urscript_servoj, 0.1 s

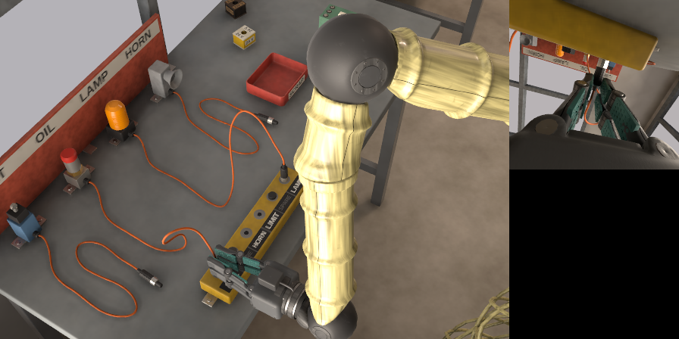R joints 120 -13 27 118 49 98 -14, 724 -37 935, 90 -42 -6, 42 91 -1, 15. Torso joints 636. Camera 561 513 1953, 10 -60 -79, -99 -11 -4
servoj([2.0915, -0.2198, 0.4708, 2.0656, 0.8475, 1.7146, -0.2363])
rq_move(222)
set_torso([0.636])

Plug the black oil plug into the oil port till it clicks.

servoj([2.0926, -0.2193, 0.4710, 2.0660, 0.8473, 1.7141, -0.2368])
rq_move(164)
